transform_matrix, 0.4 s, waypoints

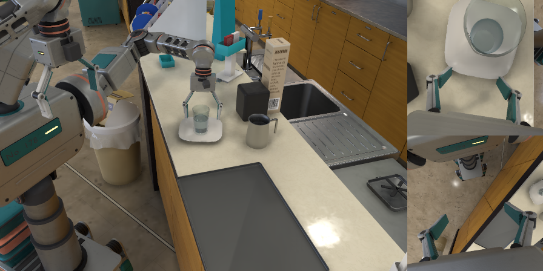R 343 7 346, 0 0 -100, 0 100 0, 144. L 410 556 20, 7 -16 -98, -91 -42 0, 120. Camera 987 -488 785, -39 71 -59, 87 48 1
right matrix: -1.000 0.001 0.000 0.343 0.001 1.000 0.002 0.007 0.000 0.002 -1.000 0.346; gripper: 0.144
left matrix: 0.416 -0.907 0.073 0.410 -0.893 -0.422 -0.157 0.556 0.173 0.000 -0.985 0.020; gripper: 0.120

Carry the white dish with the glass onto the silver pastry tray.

right matrix: -1.000 0.001 0.000 0.354 0.001 1.000 0.003 0.028 0.000 0.003 -1.000 0.329
left matrix: 0.465 -0.881 0.087 0.402 -0.856 -0.472 -0.210 0.568 0.226 0.023 -0.974 0.048
